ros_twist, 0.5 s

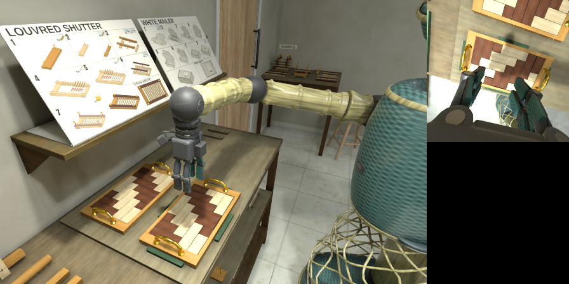R 761 213 190, 1 0 -100, -33 -95 0, 60. Camera 617 797 634, 11 -87 -47, -99 -13 0

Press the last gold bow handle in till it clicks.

twist: {linear: {x: -0.044, y: -0.131, z: 0.000}, angular: {x: 0.00, y: 0.00, z: 0.00}}
gripper: {position: 0.060}
